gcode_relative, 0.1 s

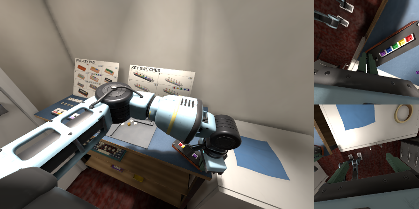R 415 -378 201, 0 0 -100, 0 -100 0, 110. L 426 -82 34, 0 0 -100, 97 23 0, 5. Base. Camera 195 28 470, 76 25 -60, 32 -95 0

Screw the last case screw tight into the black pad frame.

T2 G91 G1 X0.1 Y-0.1 Z0.6 A0.0 B-0.1 C-0.2 S20.2
